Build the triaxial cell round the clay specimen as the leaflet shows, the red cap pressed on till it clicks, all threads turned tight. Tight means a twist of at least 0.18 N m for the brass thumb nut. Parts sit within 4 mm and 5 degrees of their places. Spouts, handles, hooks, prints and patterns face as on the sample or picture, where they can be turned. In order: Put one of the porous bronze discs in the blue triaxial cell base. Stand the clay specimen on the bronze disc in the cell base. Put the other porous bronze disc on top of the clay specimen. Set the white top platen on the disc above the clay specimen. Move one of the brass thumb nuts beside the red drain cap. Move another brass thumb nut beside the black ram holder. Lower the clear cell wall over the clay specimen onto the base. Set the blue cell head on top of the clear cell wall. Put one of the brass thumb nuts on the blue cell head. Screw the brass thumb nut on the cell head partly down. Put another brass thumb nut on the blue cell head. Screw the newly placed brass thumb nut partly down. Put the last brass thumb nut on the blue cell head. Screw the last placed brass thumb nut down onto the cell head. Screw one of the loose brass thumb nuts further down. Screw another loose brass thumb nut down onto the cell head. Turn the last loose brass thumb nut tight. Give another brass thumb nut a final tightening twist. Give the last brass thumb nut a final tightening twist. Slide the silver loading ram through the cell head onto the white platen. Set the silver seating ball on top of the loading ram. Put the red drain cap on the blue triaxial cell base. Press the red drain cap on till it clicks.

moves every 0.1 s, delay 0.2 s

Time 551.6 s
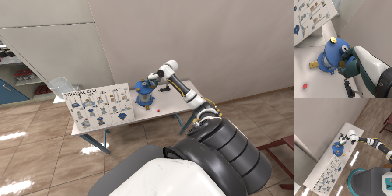C550 R510632388501600500419501559019t516530624i523564624m506565624r490540564l479539557e572605311 E465550

R498497501500559500500t501524491i499490497m499488496l500501498
R499497500500559500500t500519494i499493498m500491497r500501497l500500498
R499497500500561499500t500515496i499495499m500493498l500500498
R499497500500564499500t500508498i500497500m500496499r500500499l500500499
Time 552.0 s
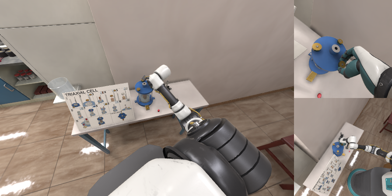C550 R510632388499600500479500598019t516530624i524563625m506565624r490540560l479539554e554619304 E465550

R498497500500565499500t500501500i500499500m500499500r500499501l500500501
R499497499500543499500t501499500i500502500m500502500
R499498499500500499500t501497499i500504499m500504499
R500498498500460499500i500504499m500503499r500500501
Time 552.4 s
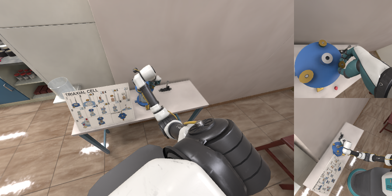C550 R511632389499600500556500583021t515528624i524564625m506565625r490540559l479540553e527622304 E465550

R501498498500441500500i500502500
R501497498501438500500t500498500r500500501l501500501
R500498499501440500500
R499498499500441501500t500499500
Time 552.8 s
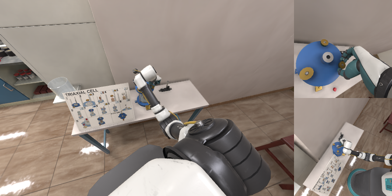C550 R511632389500600500532500595028t516526623i524568624m506569624r490540560l479539554e534623303 E465550

R498498498499442501500i500501500r500500502l500500502
R498498498499443501500t499503501i500497501m500496501r500500505l500500505
R499498499500445501500t499502501
R499497500500447501500t499503501l500500503
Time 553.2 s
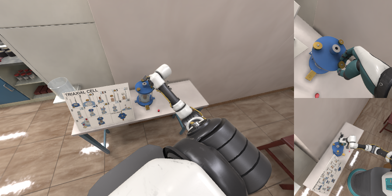C550 R510632389501600500456500590029t516524623i524568625m506569625r491540561l479539555e563615306 E465550

R499497500500459502500t500501500
R498497500500478502500t501511497i499493498m500495498r500501499l500500499
R500498499500493501500t501520494i499490497m500491496r500500497l500500497
Rt498501500i500499500m500499500r500500501l501500500
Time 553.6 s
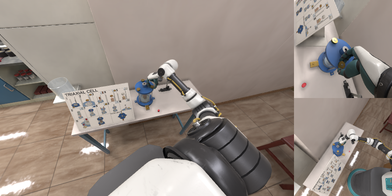C550 R510631388500600500409500542024t516526625i524565626m506566626r491540566l479539560e571603313 E465550

R499498500t499507498i500497499m500498499r500500501l500500501
Rt501522493i498489496m499490496r499501499l500500499
Rt503536485i497482493m499484493r500500497
Rt503538483i497482493m499483492l501500497
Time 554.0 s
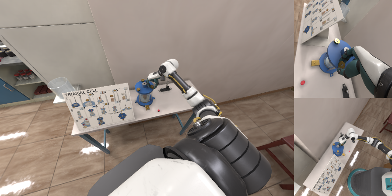C550 R510631388499600500407499536022t516527624i524563625m506564625r491540565l479539559e571603314 E465550

Ri497482493r500500497l501501498
Ri497482493r500500497l501501498
R498498500l500500498
Rr500500497l500500498
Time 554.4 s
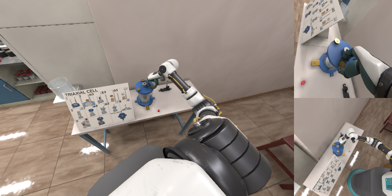C550 R510631388499600500407499536018t517529624i523561625m505562624r490540561l479540556e571603314 E465550

hold
R499498500500503500500r500501497l500501498
R499498500500513500500
R499498500500524500500
R499498500500531500500r499501499l500501499
